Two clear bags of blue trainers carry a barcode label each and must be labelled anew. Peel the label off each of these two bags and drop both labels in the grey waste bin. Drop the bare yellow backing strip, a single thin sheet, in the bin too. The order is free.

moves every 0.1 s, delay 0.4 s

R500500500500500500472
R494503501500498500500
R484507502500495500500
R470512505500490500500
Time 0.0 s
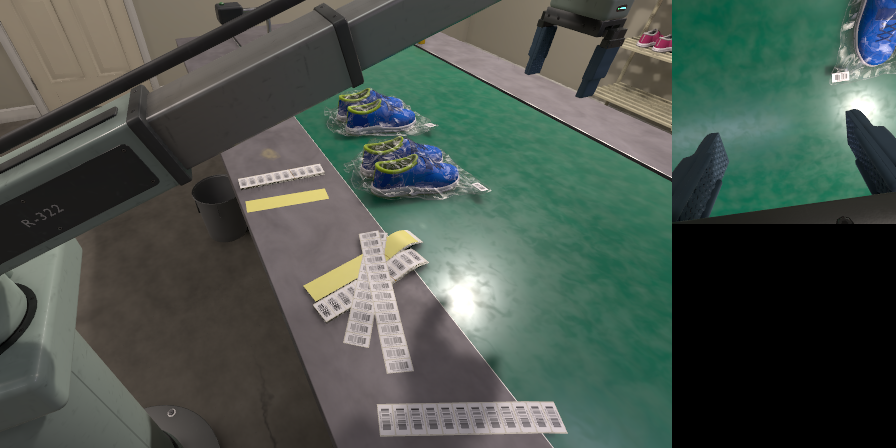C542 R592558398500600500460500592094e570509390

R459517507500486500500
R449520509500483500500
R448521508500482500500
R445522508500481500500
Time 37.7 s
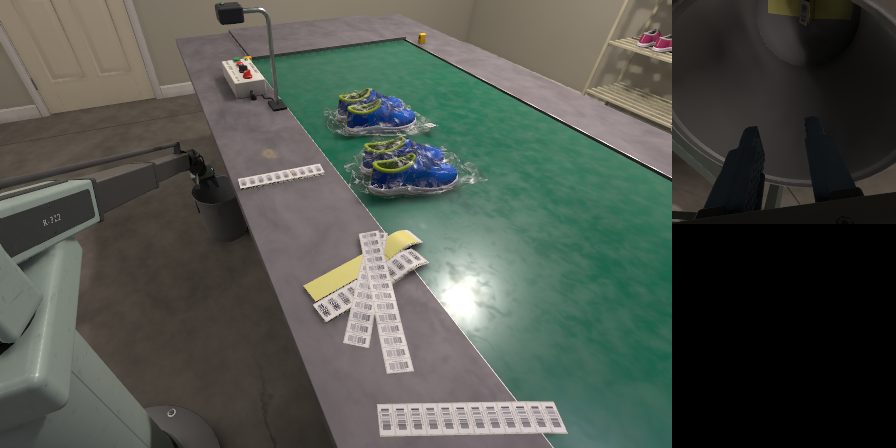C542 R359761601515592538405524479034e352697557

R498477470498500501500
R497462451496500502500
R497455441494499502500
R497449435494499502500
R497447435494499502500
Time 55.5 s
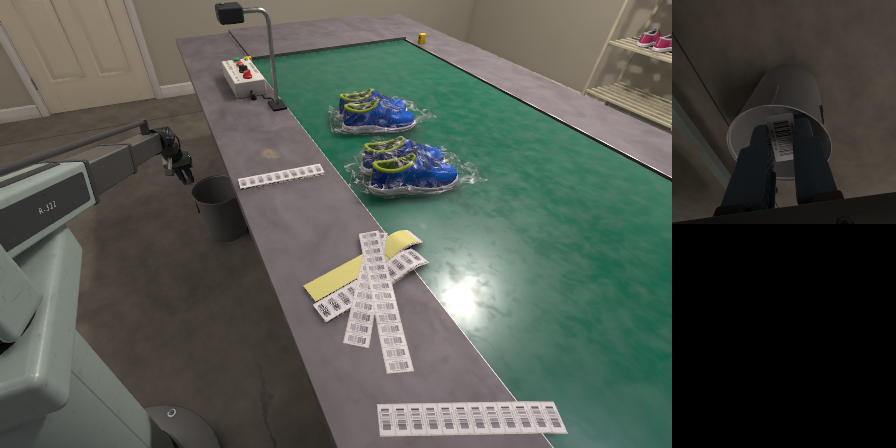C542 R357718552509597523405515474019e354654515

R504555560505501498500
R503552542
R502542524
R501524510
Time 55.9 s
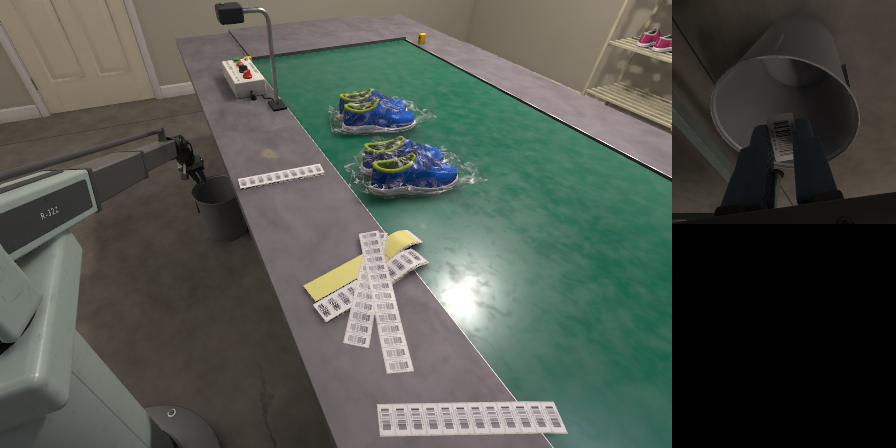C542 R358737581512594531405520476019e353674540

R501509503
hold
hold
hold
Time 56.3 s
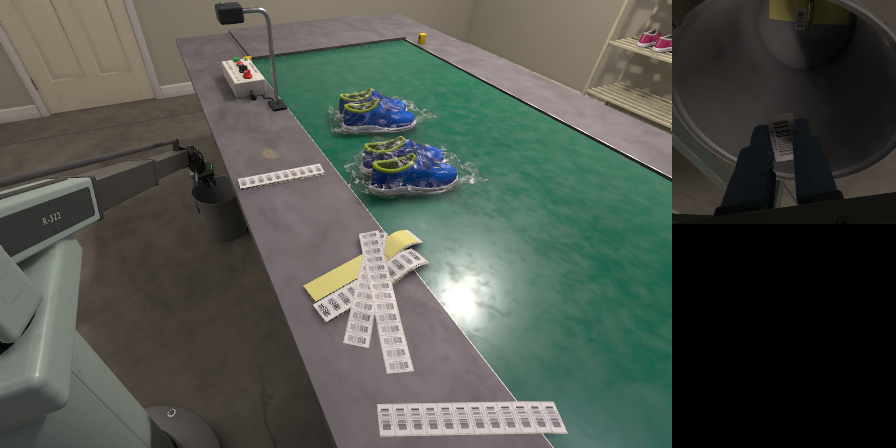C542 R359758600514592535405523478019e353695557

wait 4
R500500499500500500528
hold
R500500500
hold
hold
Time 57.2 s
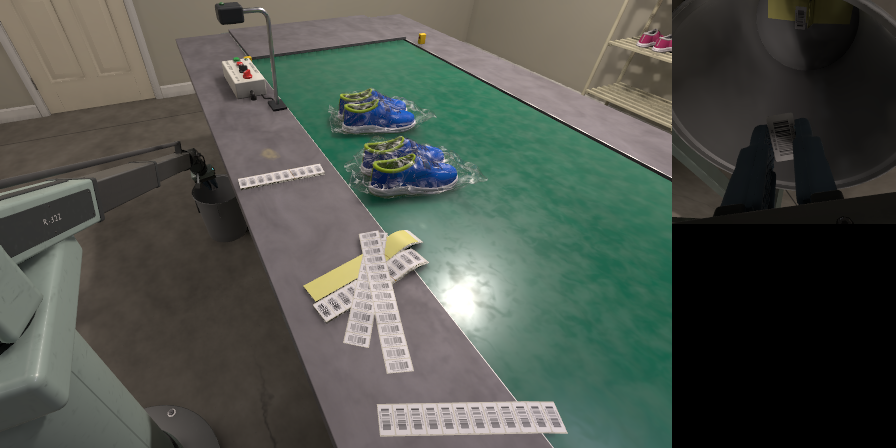C542 R359761600514592535405523478019e353697558

hold
hold
hold
hold
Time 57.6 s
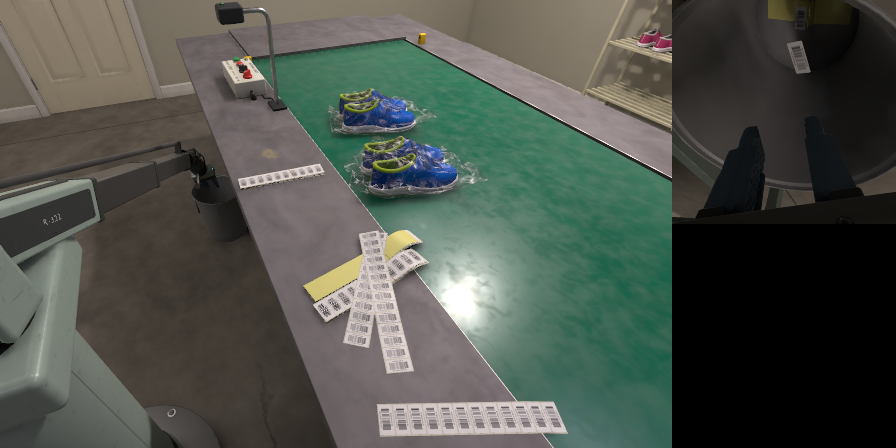C542 R359761600514592535405523478039e353697557

hold
R500493491
R499485481499500501500
R498476469497500501500
R497471462496499501500
R497467458497499501500
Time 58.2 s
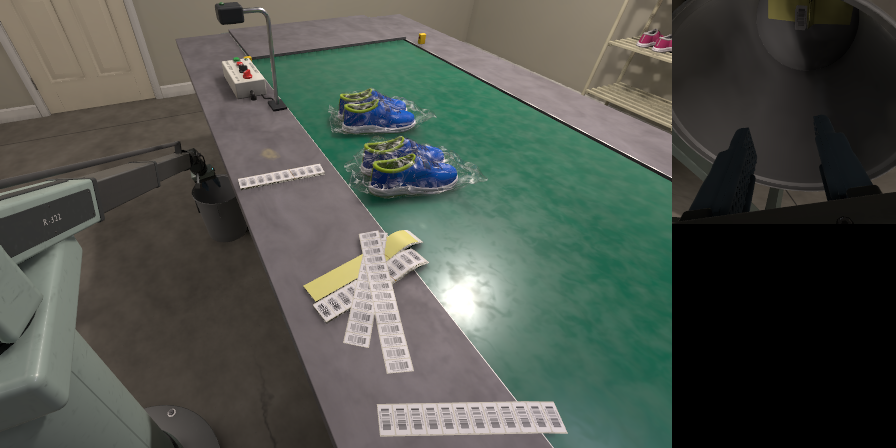C542 R359761600514592535405523478047e353697557

R497465456497500502500
R497465456496500502500
R497465455496500501500
R497465455496499501500
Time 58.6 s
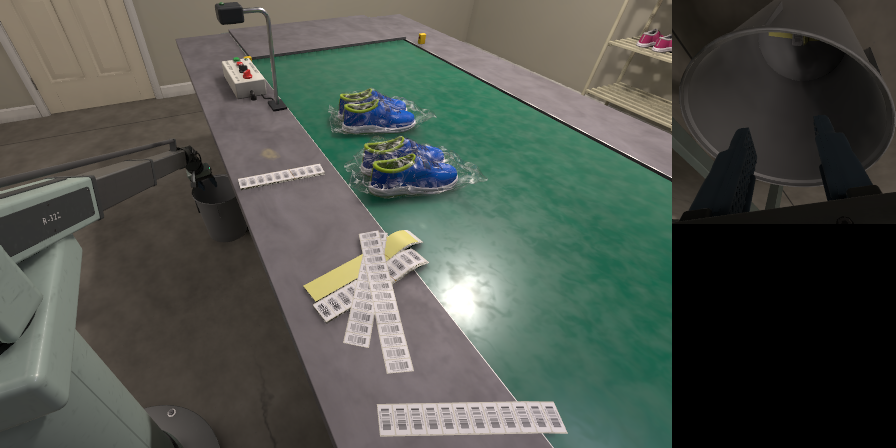C542 R359752589513594532405521477047e353688548

R497465456496499501500
R497465457497500501500
R497469460497500501500
R498475467497500501500
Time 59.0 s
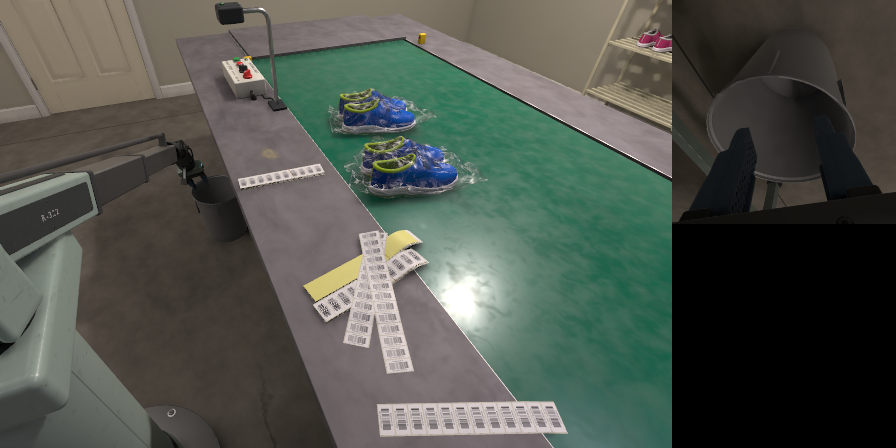C542 R357737571511595528405518476047e353673532

R498482477
R499491488499500501500
hold
hold
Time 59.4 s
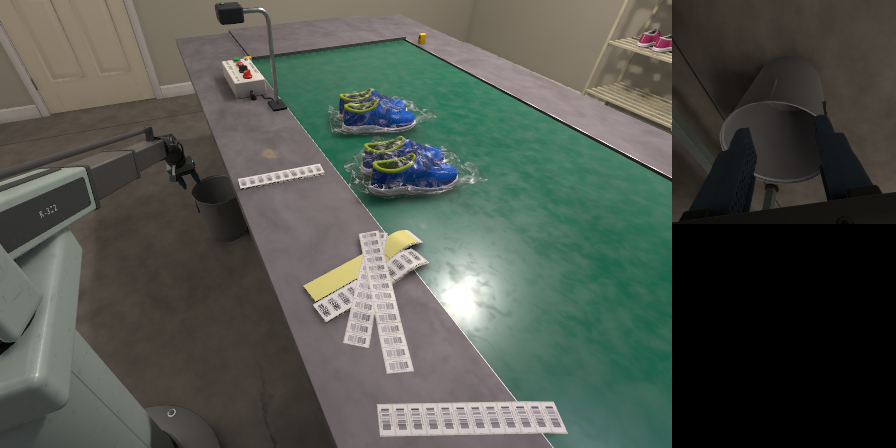C542 R356725555509597524405516475047e353659516

hold
hold
hold
hold
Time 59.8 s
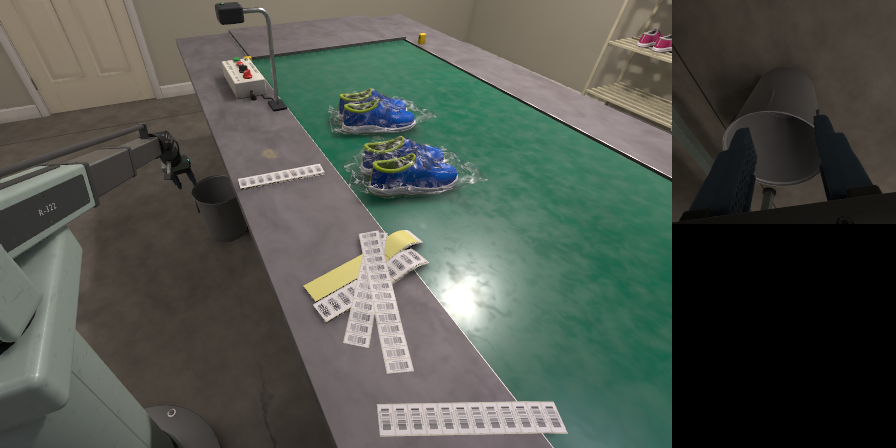C542 R356718546508597522404514474047e353654510

hold
hold
hold
hold
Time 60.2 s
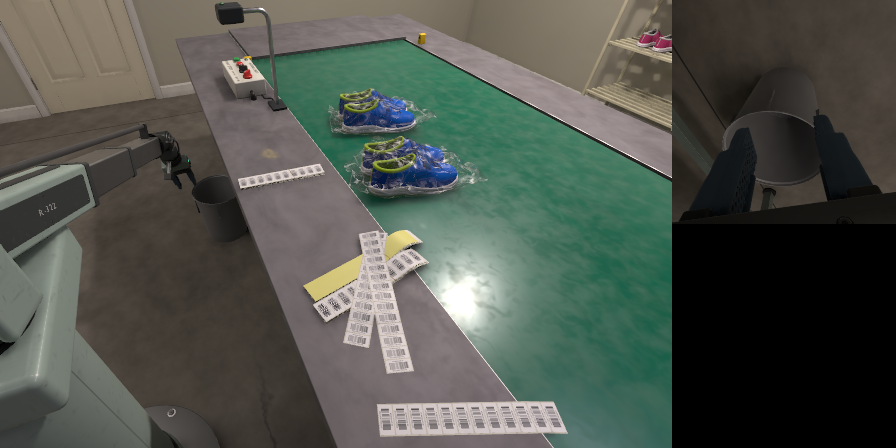C542 R356718547508597522404514474047e353654511

hold
hold
hold
hold
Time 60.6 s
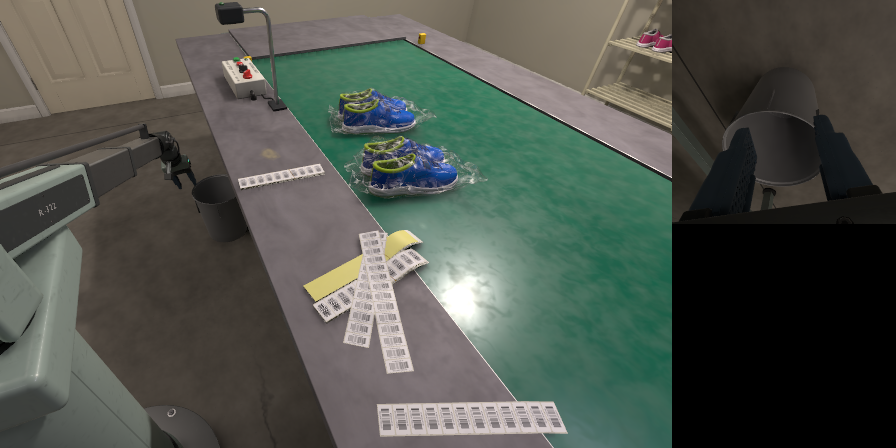C542 R356718547508597522404514474047e353654511

done
